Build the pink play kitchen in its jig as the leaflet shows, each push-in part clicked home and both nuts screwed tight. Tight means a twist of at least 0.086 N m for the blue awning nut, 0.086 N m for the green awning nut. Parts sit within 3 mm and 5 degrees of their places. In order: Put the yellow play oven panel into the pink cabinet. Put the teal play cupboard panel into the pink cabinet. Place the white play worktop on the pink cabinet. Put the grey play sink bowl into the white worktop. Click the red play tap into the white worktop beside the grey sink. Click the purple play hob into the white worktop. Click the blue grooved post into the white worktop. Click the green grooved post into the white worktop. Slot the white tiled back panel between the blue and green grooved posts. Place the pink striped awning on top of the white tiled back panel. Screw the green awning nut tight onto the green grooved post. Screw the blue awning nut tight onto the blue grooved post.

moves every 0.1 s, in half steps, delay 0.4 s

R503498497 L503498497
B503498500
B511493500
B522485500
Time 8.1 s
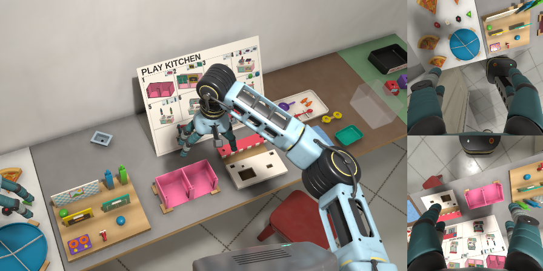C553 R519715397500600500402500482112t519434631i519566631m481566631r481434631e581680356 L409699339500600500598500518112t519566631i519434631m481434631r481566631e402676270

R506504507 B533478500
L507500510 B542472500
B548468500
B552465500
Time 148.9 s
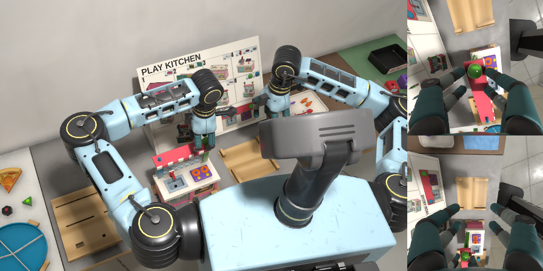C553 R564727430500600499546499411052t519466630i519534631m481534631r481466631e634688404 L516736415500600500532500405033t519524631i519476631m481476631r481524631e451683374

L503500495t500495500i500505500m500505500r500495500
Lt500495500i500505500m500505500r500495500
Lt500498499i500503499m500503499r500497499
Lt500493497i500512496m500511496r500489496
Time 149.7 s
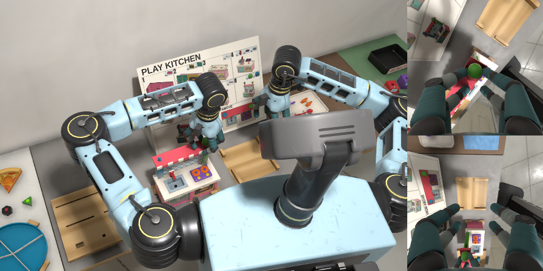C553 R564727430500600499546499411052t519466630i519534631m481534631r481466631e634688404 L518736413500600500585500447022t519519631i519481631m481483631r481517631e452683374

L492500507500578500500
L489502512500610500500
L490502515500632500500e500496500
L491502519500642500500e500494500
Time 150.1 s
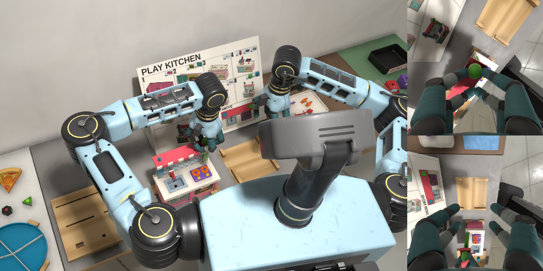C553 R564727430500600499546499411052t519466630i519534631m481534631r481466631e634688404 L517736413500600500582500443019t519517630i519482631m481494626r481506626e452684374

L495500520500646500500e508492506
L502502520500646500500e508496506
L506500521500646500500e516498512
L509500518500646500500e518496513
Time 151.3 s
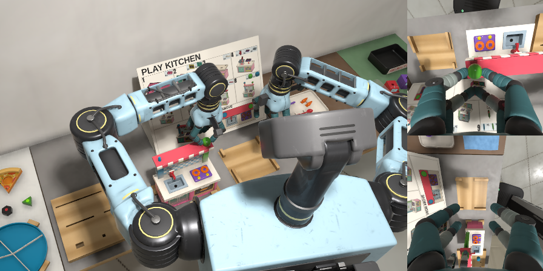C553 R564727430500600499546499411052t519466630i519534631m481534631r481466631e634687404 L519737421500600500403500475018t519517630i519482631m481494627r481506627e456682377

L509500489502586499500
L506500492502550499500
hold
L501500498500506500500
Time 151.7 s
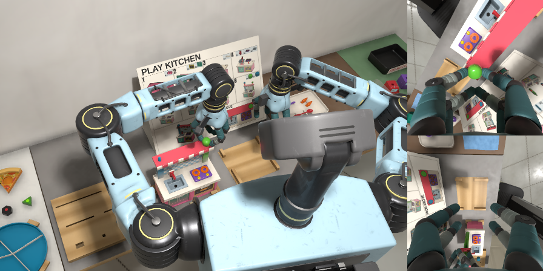C553 R564727430500600499546499411052t519466630i519534631m481534631r481466631e634688404 L523737421500600499416501554018t519517630i519482631m481494627r481506627e458682379

L499500498
hold
L499500498500502500500
L501500496500516500500
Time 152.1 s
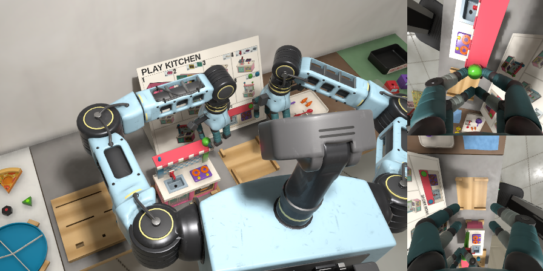C553 R564727430500600499546499411052t519466630i519534631m481534631r481466631e634688404 L524737420500600500435500576018t519517630i519482631m481494627r481506627e459682379

L503502495500530500500
L504502493502542499500
L504502493502546499500
L504502491500548500500
L502502491500548500500
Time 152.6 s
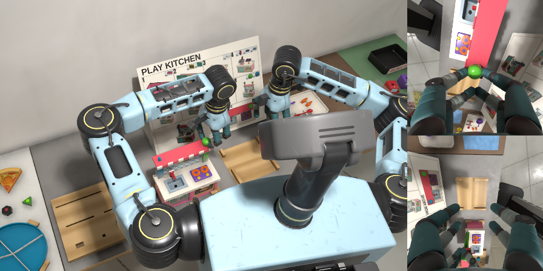C553 R564727430500600499546499411052t519466630i519534631m481534631r481466631e634688404 L524737420500600499437501578018t519517630i519482631m481494627r481506627e459682379

L502502491500548500500
L502502491500548500500
L501500489500550500500
L501500489500550500500
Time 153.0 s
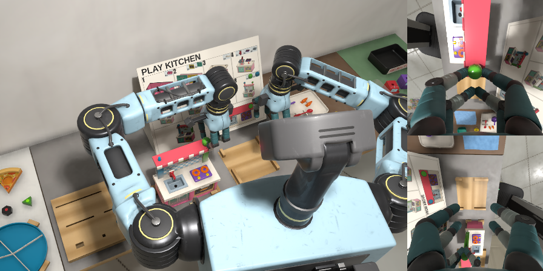C553 R564727430500600499546499411052t519466630i519534631m481534631r481466631e634688404 L524737419500600500458500591018t519517630i519482631m481494627r481506627e459682379

L499502490500550500500e498498499
L500502492500548500500e495496497
L499502490500548500500e495498497
L497502490499548498500e495498497
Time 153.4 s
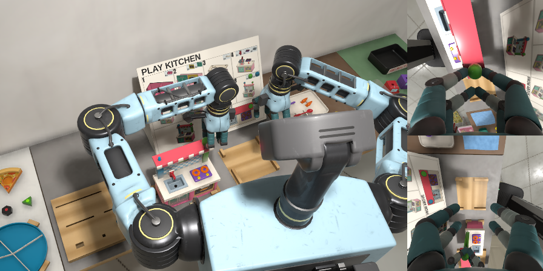C553 R564727430500600499546499411052t519466630i519534631m481534631r481466631e634688404 L525737418500600499484500599018t519517630i519482631m481494627r481506627e459682379

L498502492499540498500
L498502494500530500500
L498500494500522500500
L499500496502518499500
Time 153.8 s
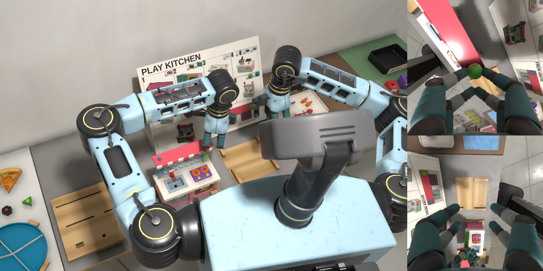C553 R564727430500600499546499411052t519466630i519534631m481534631r481466631e634688404 L525737416499600500511500599019t519517630i519482631m481494627r481506627e459682379

L499500496500516500500
L499500496500516500500
L499498498500496500500
hold
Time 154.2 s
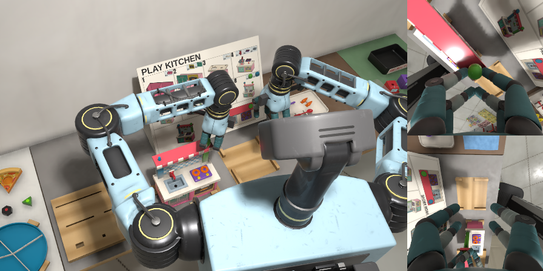C553 R564727430500600499546499411052t519466630i519534631m481534631r481466631e634688404 L525737415499600499530501595018t519517630i519482631m481494627r481506627e458682378

hold
hold
hold
Lt499492498i501514495m500506498r500494498
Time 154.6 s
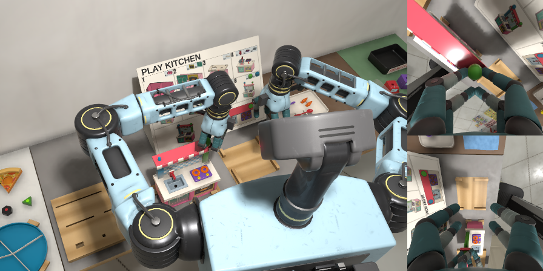C553 R564727430500600499546499411052t519466630i519534631m481534631r481466631e634688404 L524737415500600500537501593018t519517630i519482631m481494627r481506627e458682378

Lt500499500i500502500m500501500r500499500
Lt500502500i500498500m500498500r500502500
Lt500504500i500496500m500496500r500504500
Lt500507500i500493500m500489501r500511501
Lt500508501i500493500m500487503r500513503
Lt500504500i500496500m500487503r500513503
Li500499500m500491502r500509502
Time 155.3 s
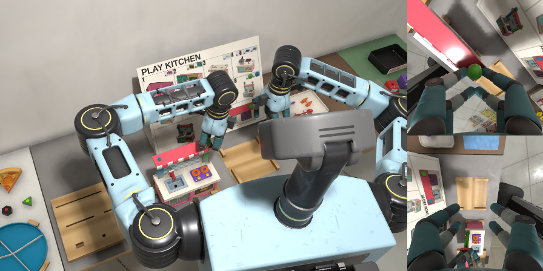C553 R564727430500600499546499411052t519466630i519534631m481534631r481466631e634688404 L524737415500600500533500594021t519518631i519481631m481493627r481507627e458682378

Lt499500500m500494501r500506501
Lm500496501r500504501
hold
hold
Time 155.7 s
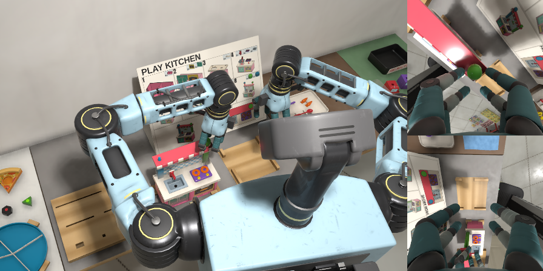C553 R564727430500600499546499411052t519466630i519534631m481534631r481466631e634688404 L524737415500600500533500594035t519526631i519474631m481481629r481519629e458682378

L499482496500498500500
L491464492500490500500
L472448481500462500500
L446446466500432500500
L420452448500402500500e428478446
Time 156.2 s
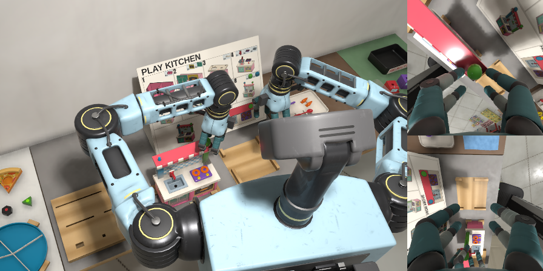C553 R564727430500600499546499411052t519466630i519534631m481534631r481466631e634688404 L524737415500600500533500594035t518526631i519474631m481475631r481525631e458682378

L400462435500384500500e414484427
L389476426498374501500e404488407
L384488423498370501500e409494395
L384506423498368501500
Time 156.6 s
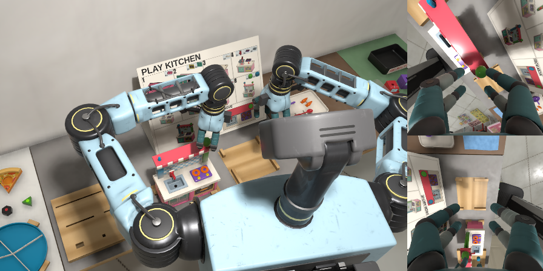C553 R564727430500600499546499411052t519466630i519534631m481534631r481466631e634688404 L519729412500600500510500599035t518526631i519474631m481475631r481525631e454679376

L387518424498368501500
L389534426498368501500
L392546427496368501500
L397560430496368501500
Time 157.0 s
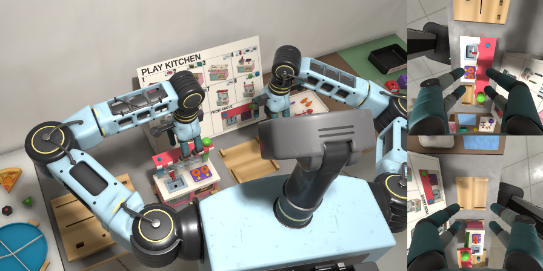C553 R564727430500600499546499411052t519466630i519534631m481534631r481466631e634688404 L501725401501600501443500582035t518526631i519474631m481475631r481525631e439677362

L400572433498368501500
L409584439498370501500
L415592443498370501500
L424600447498370501500
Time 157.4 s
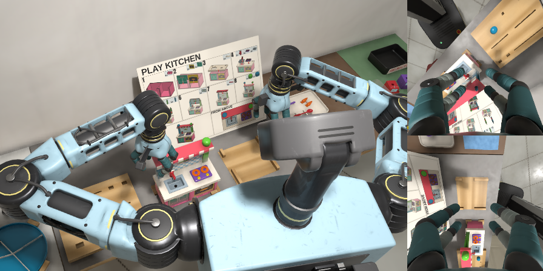C553 R564727430500600499546499411052t519466630i519534631m481534631r481466631e634688404 L483731389501600501402500521035t518526631i519474631m481475631r481525631e427679340

L432604453499372502500
L445598462501386502500
L458584469501406502500
L473560479501432502500
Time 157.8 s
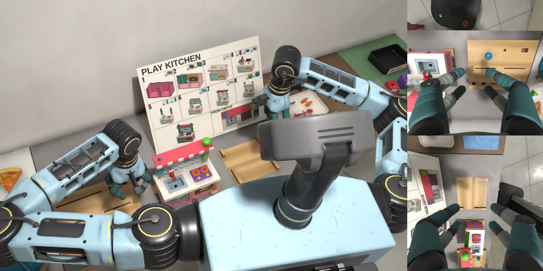C553 R564727430500600499546499411052t519466630i519534631m481534631r481466631e634688404 L468745379501600500414501448035t518526631i519474631m481475631r481525631e424681319

L483538486501456502500
L494520493
L499510496
L501504498500498500500
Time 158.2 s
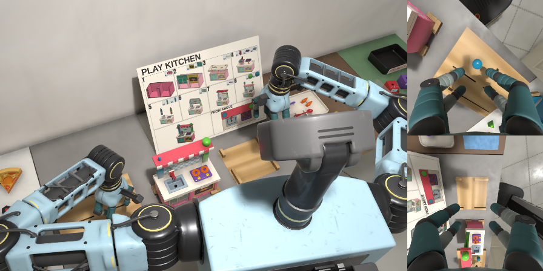C553 R564727430500600499546499411052t519466630i519534631m481534631r481466631e634688404 L459761373500600500462500407035t518526631i519474631m481475631r481525631e425681309

hold
hold
hold
hold
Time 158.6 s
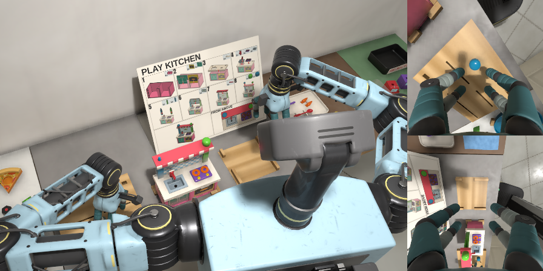C553 R564727430500600499546499411052t519466630i519534631m481534631r481466631e634688404 L457765372500600500476500403035t518526631i519474631m481475631r481525631e425682309

hold
L504498501
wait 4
L501512498
L501524498
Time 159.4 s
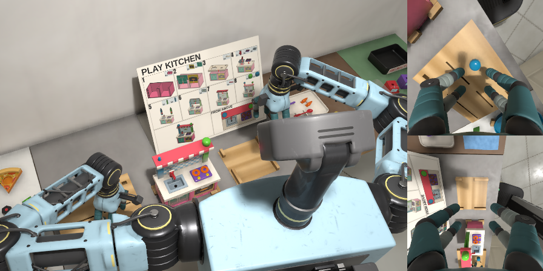C553 R564727430500600499546499411052t519466630i519534631m481534631r481466631e634688404 L457765372500600500476500403035t518526631i519474631m481475631r481525631e425682309

L501538496
L501542498
L501536498
L501526498502500499500t500495500i500505500m500505500r500495500
hold
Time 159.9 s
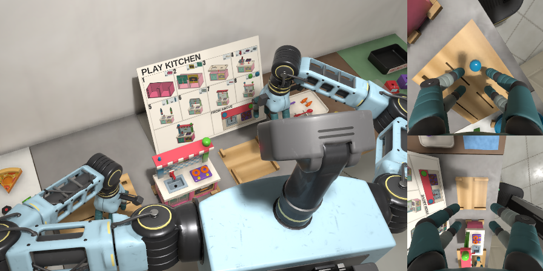C553 R564727430500600499546499411052t519466630i519534631m481534631r481466631e634688404 L457767372500600500475500403035t518526631i519474631m481475631r481525631e425682310

Lt500495500i500505500
L502500499t500495500i500505500m500505500r500495500
Lt500495500i500505500m500505500r500495500
Lt500497499i500506498m500505498r500495498
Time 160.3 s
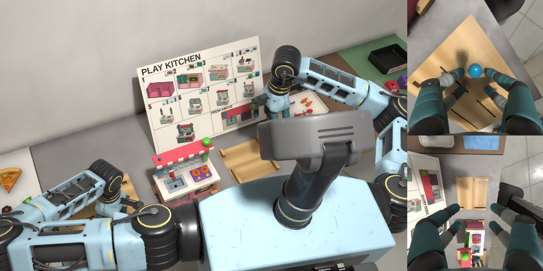C553 R564727430500600499546499411052t519466630i519534631m481534631r481466631e634688404 L457773372500600500476500403033t518525631i519475631m481476631r481524631e425684312

Lt500492497i500514495m500512496r500488496
Lt500487494i500522490m500519491r500481491
Lt500486494m500517492r500483492
Lt500485494i500523490m500512494r500488494
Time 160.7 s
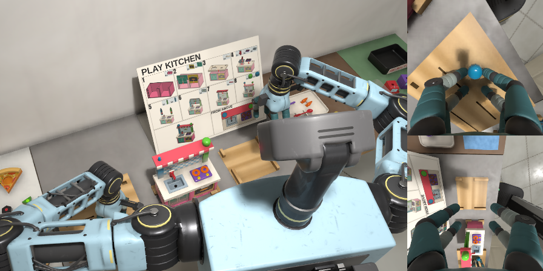C553 R564727430500600499546499411052t519466630i519534631m481534631r481466631e634688404 L457774372500600500476500403022t518519631i519480631m481482631r481518631e425684312

L501496498t500486495m500509496r500491496
L501488498
L502474499500496500500
L507454502500482500500
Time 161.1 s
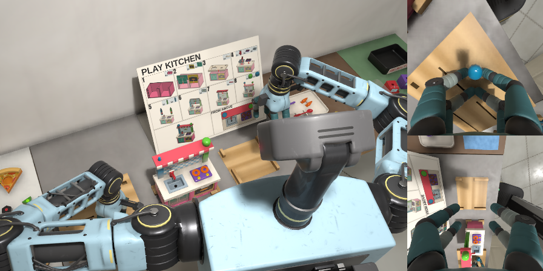C553 R564727430500600499546499411052t519466630i519534631m481534631r481466631e634688404 L457774372500600500476500403018t518517630i519483630m481494626r481506626e425684312

L512436507500460500500
L527416515500428500500
L541402526500402500500
L556394536500386500500
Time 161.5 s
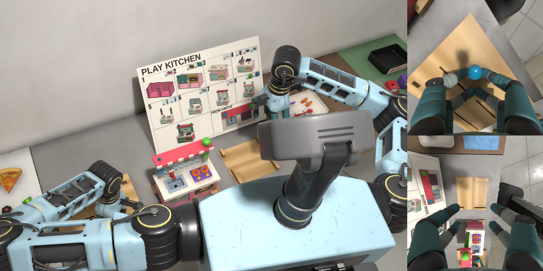C553 R564727430500600499546499411052t519466630i519534631m481534631r481466631e634688404 L457773372500600500476500403018t518517630i519483630m481494626r481506626e425683311

L566396541498378501500
Re501500502 L574402547498376501500e498498586
L579406550500376500500
L582410553500376500500
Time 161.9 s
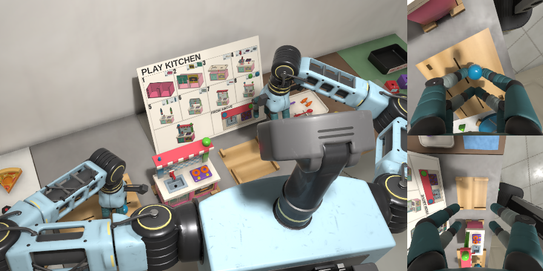C553 R564727430500600499546499411052t519466630i519534631m481534631r481466631e634688404 L461760374500600501509501400018t518517630i519483630m481494626r481506626e425682310

L583414551500378500500
L578426546500392500500
L567440539500410500500
L548458528500436500500
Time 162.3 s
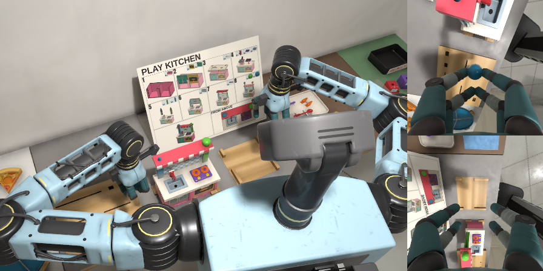C553 R564727430500600499546499411052t519466630i519534631m481534631r481466631e634688404 L472744382500600500571500429018t518517630i519483630m481494626r481506626e424682322

L532474518499458498500
L517490508501478498500
L509500502
L502504499
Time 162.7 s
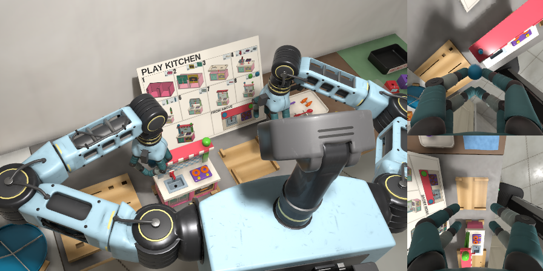C553 R564727430500600499546499411052t519466630i519534631m481534631r481466631e634688404 L484731390499600500599501485018t518517630i519483630m481494626r481506626e427679339

hold
hold
hold
L502500499
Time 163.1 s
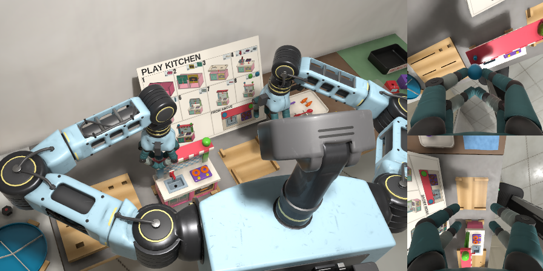C553 R564727430500600499546499411052t519466630i519534631m481534631r481466631e634688404 L488728393500600500600500504018t518517630i519483630m481494626r481506626e429679344

L502504501
L501506504
L500510506
L500510506
L502512506
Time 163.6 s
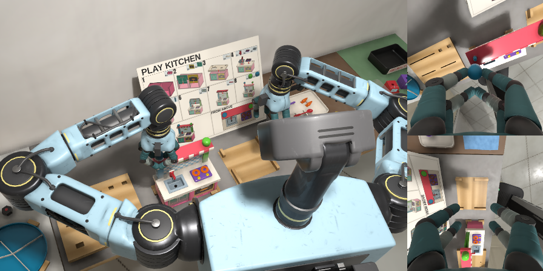C553 R564727430500600499546499411052t519466630i519534631m481534631r481466631e634688404 L488729393500600500600500504018t518517630i519483630m481494626r481506626e429679344

L502510508
L502510508
L500510508
L500510506501502502500
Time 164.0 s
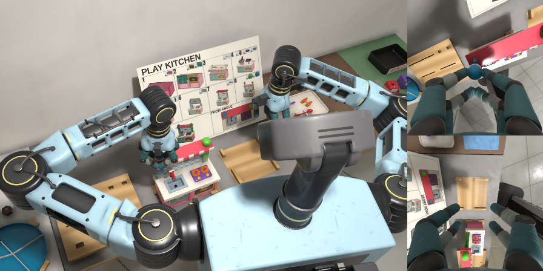C553 R564727430500600499546499411052t519466630i519534631m481534631r481466631e634688404 L488731394500600500600500504018t518517630i519483630m481494626r481506626e429679345

L501510504
L502510501
L502510499
L502510499
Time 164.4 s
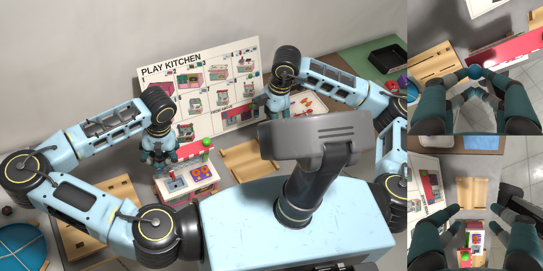C553 R564727430500600499546499411052t519466630i519534631m481534631r481466631e634688404 L488732396500600500600500504018t518517630i519483630m481494626r481506626e430680346

L501510498
L501510498
Lt500487495
hold
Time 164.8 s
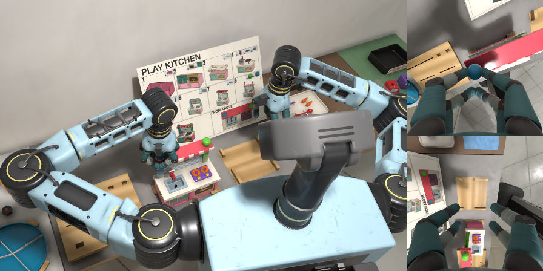C553 R564727430500600499546499411052t519466630i519534631m481534631r481466631e634688404 L488734396500600500600500503018t518517630i519483630m481494626r481506626e430681347

hold
L496500499500528500500e497494497
L491500498500562500500
L486500502500602500500
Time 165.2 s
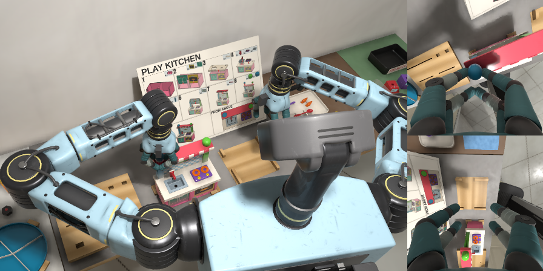C553 R564727430500600499546499411052t519466630i519534631m481534631r481466631e634688404 L488736396499600500600501503018t518517630i519483630m481494626r481506626e430681347

L483502505500628500500
L482502509500644500500
L484502515500652500500e501496502
L489502518500654500500
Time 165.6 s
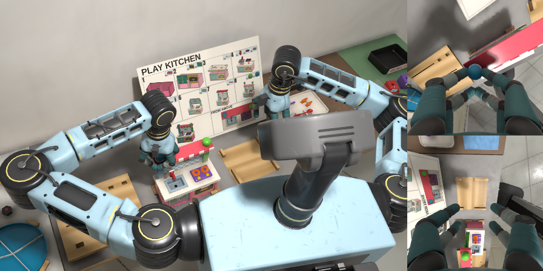C553 R564727430500600499546499411052t519466630i519534631m481534631r481466631e634688404 L487736396499600500599501484018t518517630i519483630m481494626r481506626e430681346

L493500521500654500500
L498500521500654500500
L502502522500654500500
L509502523501654502500e512500526
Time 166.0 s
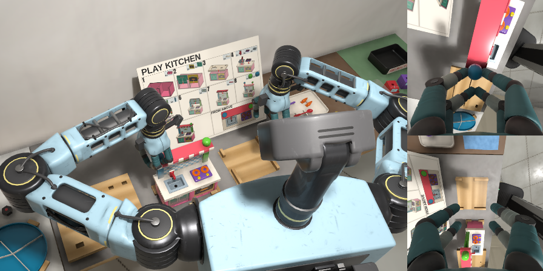C553 R564727430500600499546499411052t519466630i519534631m481534631r481466631e634688404 L484736398500600501556501417018t518517630i519483630m481494626r481506626e429681345

L514502519501654502500e512496528
L517500516501654502500e514494527
L520500513501654502500e514498527
L523500508501654502500e514500525
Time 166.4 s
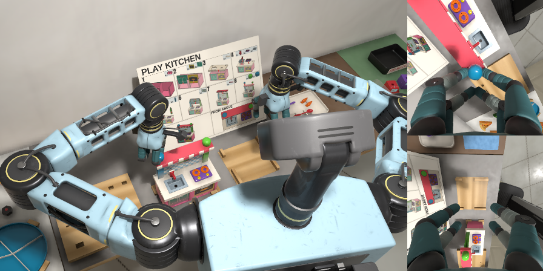C553 R564727430500600499546499411052t519466630i519534631m481534631r481466631e634688404 L483736402501600500472501404018t518517630i519483630m481494626r481506626e430681346

L526502503500654500500e513502523
L526502497500654500500e510500520
L525502493500654500500
L523500487502654499500
